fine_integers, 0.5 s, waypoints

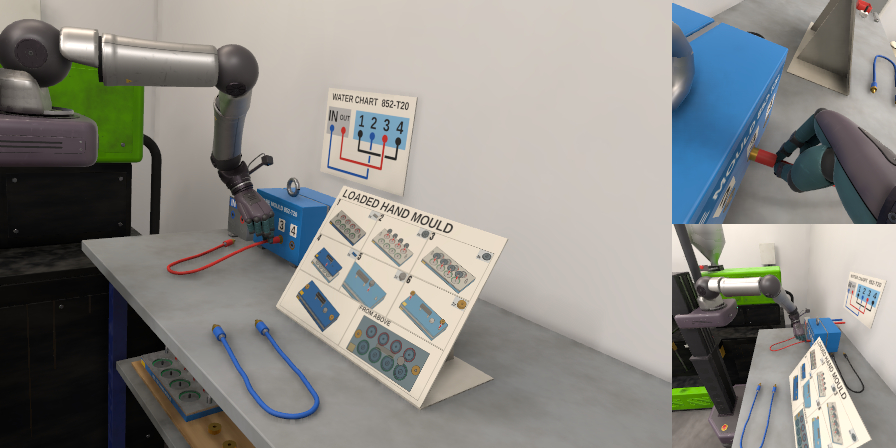R 602 43 69, 35 6 -93, -3 -100 -7, 0, tips 12 38 124, 16 56 127, 6 45 63, -10 43 56, -22 42 51. Base. Camera -128 -1103 464, 62 74 -24, 78 -62 11
60236,4347,6947,-30238,665,-5458,0,1179,3844,12400,1611,5570,12671,624,4535,6305,-1004,4298,5607,-2196,4203,5107,0,0,0

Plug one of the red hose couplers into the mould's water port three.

60335,4415,6880,-30221,666,-5452,0,1922,7500,10408,2479,1383,10171,626,4537,6295,-1035,4222,5755,-2162,4209,5104,-11,31,0
